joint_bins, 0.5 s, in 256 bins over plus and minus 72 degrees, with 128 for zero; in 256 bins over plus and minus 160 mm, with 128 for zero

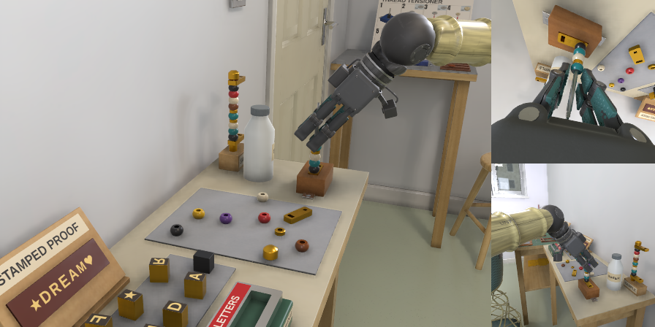R joints 144 81 51 135 -102 -65 47, 620 -347 109, 62 12 -77, -18 98 1, 23. Torso joints 460. Camera 327 518 399, 41 -83 -36, -89 -45 2

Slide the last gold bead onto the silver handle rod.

130 131 129 131 129 125 128 67 128
